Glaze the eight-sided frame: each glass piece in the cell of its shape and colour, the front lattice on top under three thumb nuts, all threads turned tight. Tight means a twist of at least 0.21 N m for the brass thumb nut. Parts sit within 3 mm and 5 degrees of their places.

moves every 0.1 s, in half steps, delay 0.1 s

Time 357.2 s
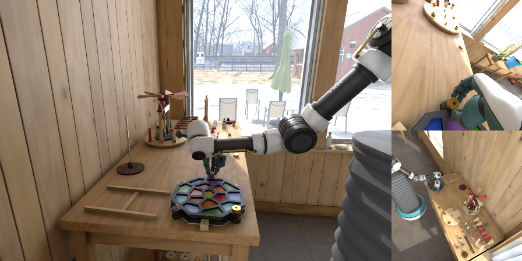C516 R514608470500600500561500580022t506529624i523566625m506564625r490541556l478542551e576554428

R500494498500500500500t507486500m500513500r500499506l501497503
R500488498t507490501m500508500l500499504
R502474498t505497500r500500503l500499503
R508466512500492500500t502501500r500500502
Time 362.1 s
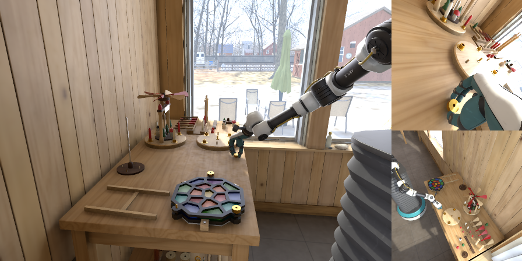C516 R551616539500600500448500585025t515523624i524562626m506564625r490540566l479539560e623528478

R499472494502498500500t500507499i500499499m500496499r500500499l500500499
R491458484502492500500i500500499r500500497l500500497
R482450463500480500500i500498499m500496499
R469456440500470500500t500503500i500498500r500500497l501500497
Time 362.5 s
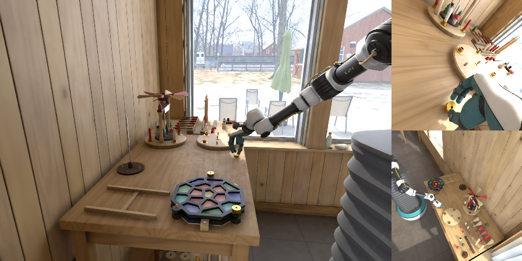C516 R550612538500600501445499584017t515529623i524560625m506561625r490540564l479539558e624523481

R462468424500460500500t500501501i500497501m500497501r500500502l500500502
R459478417498458500500t500502501i500497501m500497501
R460482415498456500500t500503501i500496501m500496501l500500503
R458482415498456500500t500504500i500494500m500495500
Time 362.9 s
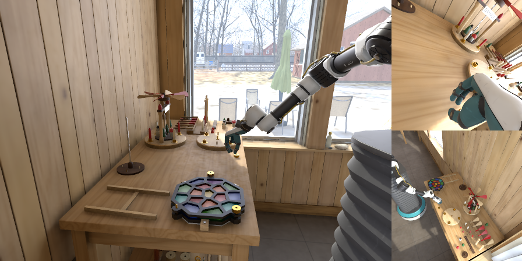C516 R542607524500600500426500568012t515531624i524557626m506558625r490540565l478539559e623511486

R459484417500454500500t500505500i500493500m500495500
R459484417500456500500t500505500m500495500
R459482417500456500500t500505500
R459482417500456500500t500505500
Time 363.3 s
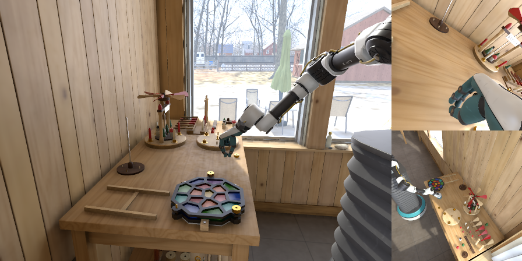C516 R534605509500600501410500544000t515536624i524551626m506552626r490540566l479539560e621508486

R457482417500456500500t500505500
R459484419500456500500t500505500
R457484418500454500500t500504499i499498499m500498499
R459486419500454498500t500506497i499497498m500497498r500501499l500500498
